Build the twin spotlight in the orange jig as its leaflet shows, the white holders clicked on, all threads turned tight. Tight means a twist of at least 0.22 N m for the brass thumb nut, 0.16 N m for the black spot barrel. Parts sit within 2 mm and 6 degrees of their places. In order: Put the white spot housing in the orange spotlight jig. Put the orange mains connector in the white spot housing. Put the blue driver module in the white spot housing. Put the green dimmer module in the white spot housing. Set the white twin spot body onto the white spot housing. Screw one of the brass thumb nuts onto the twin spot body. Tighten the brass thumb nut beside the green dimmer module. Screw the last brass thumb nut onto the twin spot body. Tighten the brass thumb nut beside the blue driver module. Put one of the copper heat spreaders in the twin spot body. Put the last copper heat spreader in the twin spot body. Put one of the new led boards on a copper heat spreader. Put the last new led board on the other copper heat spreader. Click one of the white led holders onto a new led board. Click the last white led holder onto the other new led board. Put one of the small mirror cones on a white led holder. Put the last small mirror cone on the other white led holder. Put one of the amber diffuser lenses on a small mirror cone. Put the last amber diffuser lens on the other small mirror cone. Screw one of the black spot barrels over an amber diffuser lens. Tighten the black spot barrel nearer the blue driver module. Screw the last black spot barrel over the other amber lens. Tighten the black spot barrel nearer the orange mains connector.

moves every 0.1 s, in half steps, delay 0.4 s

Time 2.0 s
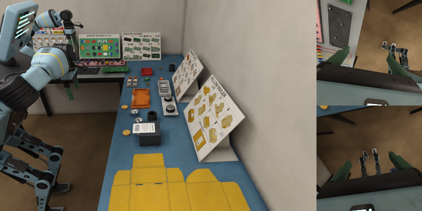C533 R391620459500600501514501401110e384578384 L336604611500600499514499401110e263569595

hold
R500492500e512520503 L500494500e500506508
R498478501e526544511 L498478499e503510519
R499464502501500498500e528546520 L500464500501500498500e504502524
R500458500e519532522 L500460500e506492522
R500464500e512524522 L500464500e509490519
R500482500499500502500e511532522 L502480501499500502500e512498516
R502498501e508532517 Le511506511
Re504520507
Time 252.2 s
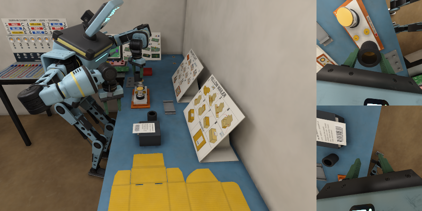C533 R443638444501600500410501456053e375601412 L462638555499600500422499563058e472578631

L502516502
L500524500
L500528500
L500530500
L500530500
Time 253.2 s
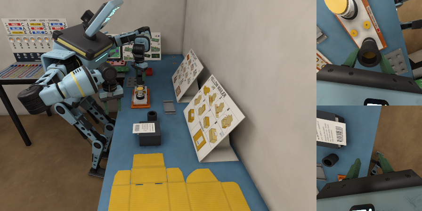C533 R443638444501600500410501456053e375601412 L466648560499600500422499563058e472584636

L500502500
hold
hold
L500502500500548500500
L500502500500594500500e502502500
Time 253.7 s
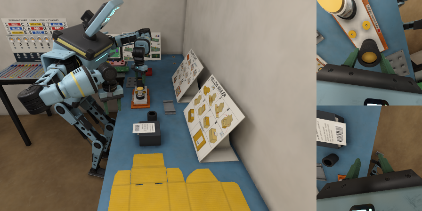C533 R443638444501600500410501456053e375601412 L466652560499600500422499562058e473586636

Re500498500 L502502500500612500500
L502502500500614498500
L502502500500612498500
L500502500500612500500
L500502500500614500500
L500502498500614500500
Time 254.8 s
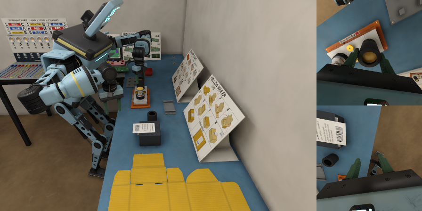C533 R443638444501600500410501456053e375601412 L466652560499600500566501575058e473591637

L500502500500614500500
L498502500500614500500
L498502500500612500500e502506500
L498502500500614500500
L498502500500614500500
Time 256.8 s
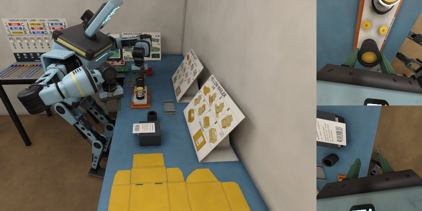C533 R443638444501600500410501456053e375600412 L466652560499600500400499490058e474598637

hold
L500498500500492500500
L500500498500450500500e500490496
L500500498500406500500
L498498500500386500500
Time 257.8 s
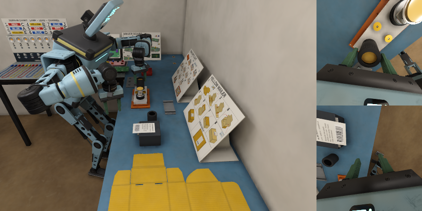C533 R443638444501600500410501456053e375601412 L465652560499600500422499438065e474597637

L502500500500384500500
L500500500500384498500
L500502500500384500500
L500500500498382500500e498488502
L500500500498382500500
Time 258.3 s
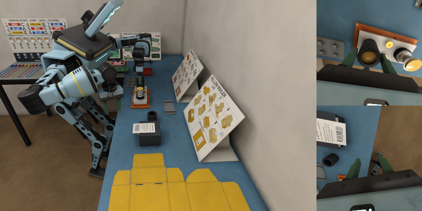C533 R443638444501600500410501456053e375601412 L465653560498600500520501402065e474595636

L500498500500382500500
L502498500500382500500
L502500500500382500500e498486498
L500500500500384500500
L500500500500384500500
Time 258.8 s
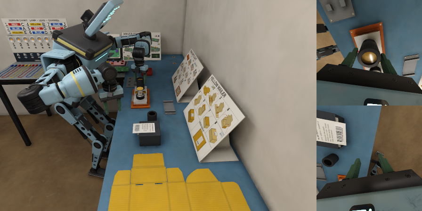C533 R443638444501600500410501456053e375600412 L465653560499600500596501473065e473593637

L500502502500384500500
L500500500500382500500e500490500
L500498500500382500500
L498498500500384500500
R500496500500500500500 L500496500500384500500e498486500
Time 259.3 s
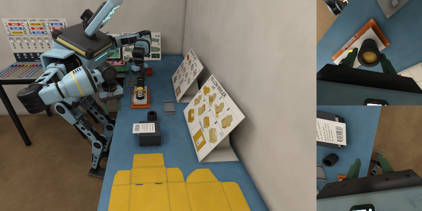C533 R443638444501600500410501456053e375600412 L466652559499600500568501573065e473591636

L500502500500384502500
L500500500500382502500e498482498
L500500500500390500495
L500500500500432500500
L500502500500476500495
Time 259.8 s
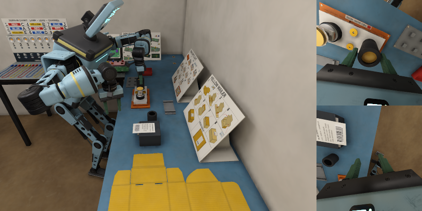C533 R442638444500600500410501456053e375601412 L466652560499600500467500594065e473588636

L500500500
L500500500500500500495
hold
L500500500500508500500
L500500500500550500500
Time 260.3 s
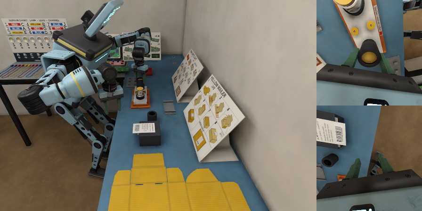C533 R442638444500600500410500456053e375601412 L465652560499600500411499546058e473586636

L500500500500594500500
L500500500500614500500
L500500500500616500500e502510502
Re500494500 L500500500500616500500
L500500500500618500500
L500500500500618500500
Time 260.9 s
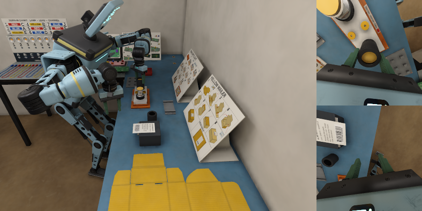C533 R442638444500600500410500456053e375601412 L465652560499600500433499574058e473587636

L500500500500616500500
L500500500500618500500
L500500500500618500500e500502498
L500500500500618500500
L500500500500618500500
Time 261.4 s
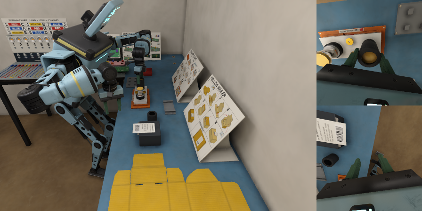C533 R443638444500600500410500456053e375600412 L465652560499600500535500594058e473590636

L500500500500618500500
L500500500500618500500
L500500500500618500500e500502500
L500500500500616500500
L500500500500618500500
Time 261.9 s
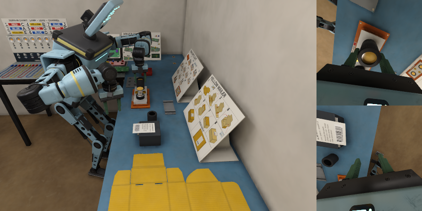C533 R442638444500600500410500456053e375600412 L466653560499600500599501511058e473592636

L500500500500618500500
L500500500500618500500
L500500500500618500500e500500500
L500500500500618500500
L500500500500618500500
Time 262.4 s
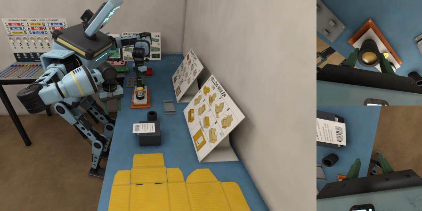C533 R442638444500600500410500456053e375600412 L466653560499600500555501417058e474594636

L500500500500618500500
L500500500500616500500
L500500500500618500500e500500500
L500500500500610500500
L500500500500570500500
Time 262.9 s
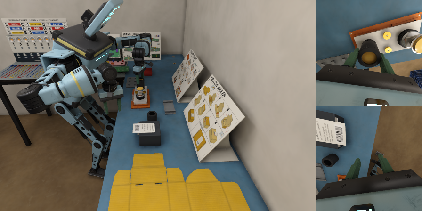C533 R442638444500600500410500456053e375600412 L466653560499600500450500413058e474596637

L500500500500524500500
hold
hold
L500500500500500500510
L500500500500500500508
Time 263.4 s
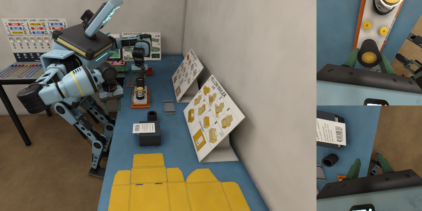C533 R442638444500600500410500456053e375600412 L466653560499600500401499490058e474597637

hold
hold
L500500500500474500500
L500500500500426500500
L500500500500394500500e500494500
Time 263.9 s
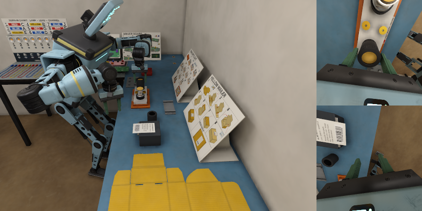C533 R443638444500600500410500456053e375600412 L466653560499600500400499492068e474597637

L500500500500384500500
L500500500500382500500
L500500500500382500500e500492500
L500500500500382500500
L500500500500382500500
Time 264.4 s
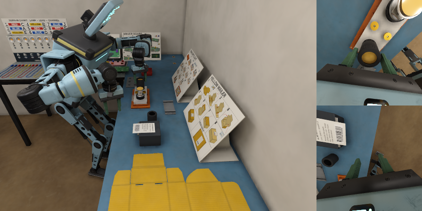C533 R443638444500600500410500456053e375600412 L466653560499600500414499448066e474597637

L500500500500384500500e500494502
L500500500500384500500
L500500500498382500500e498490502
L500500500498382500500
L500500500500382500500
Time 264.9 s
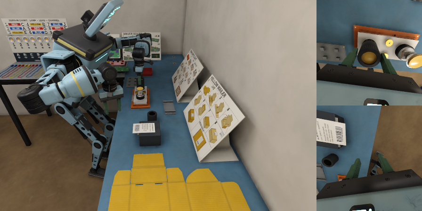C533 R442638444500600500410500456053e375600412 L466653560499600500508500400066e474596636

L500500500500384500500e500494500
L500498500500384500500
L500500502500382500500e498486498
L500500500500382500500
L500500500500382500500
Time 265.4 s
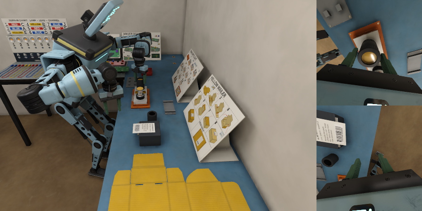C533 R442638444500600500410500456053e375600412 L466653560499600500592501462066e474594636

L500500500500382500500
L500500500500382500500e498488498
Re500504500 L500500500500382500500
L500500500500382500500
L498502500500382500500e500492502
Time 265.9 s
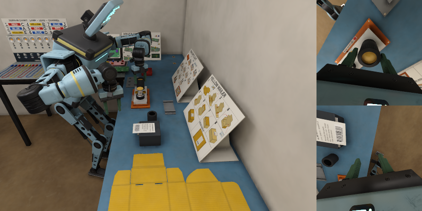C533 R442638444500600500410500456053e375600412 L466653560499600500576501565066e473591636

L500496500500382500500
L500500500500382500500
L502498500500384500500e498482498
L500502500500410500495
L500500500500456500500
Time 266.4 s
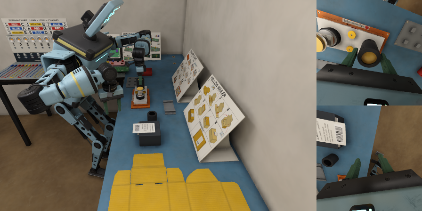C533 R443638444500600500410500456053e375601412 L466653560499600500477500597066e473589636

L500502500500488500495
L500500500
L500500500500500500495
hold
L500500500500526500500
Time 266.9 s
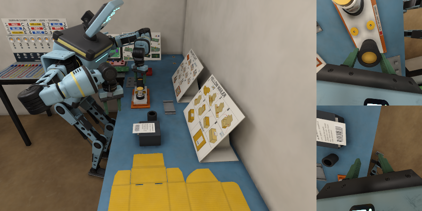C533 R442638444500600500410500456053e375601412 L465653560499600500412499547061e473586636

L500500500500574500500
L500500500500606500500
L500500500500616500500
L500500500500618500500e500504498
L500500500500618500500
L500500500500616500500
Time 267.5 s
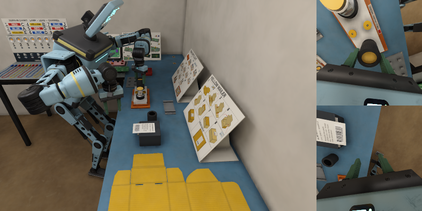C533 R442638444500600500410500456053e375601412 L465653560499600500425499567058e473587636

L500500500500616500500
L500500500500618500500
L500500500500620500500e502506500
L500500500500618500500
R500500500 L500500500500616500500
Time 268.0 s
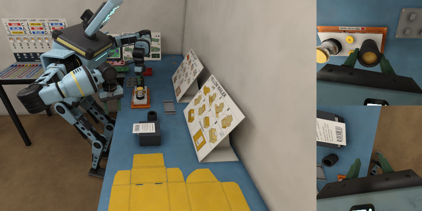C533 R442638444500600500410500456053e375600412 L466653560499600500525500597058e473590636

L500500500500618500500e500506502
L500500500500618500500
L500500500500618500500
L500500500500618500500e500502500
L500500500500618500500
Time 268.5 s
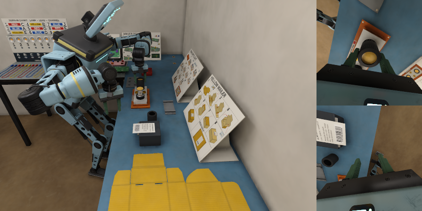C533 R442638444500600500410500456053e375601412 L465653560499600500598501522058e474593636

L500500500500618500500
L500500500500616500500
L500500500500616500500
L500500500500618500500e500500500
L500500500500618500500
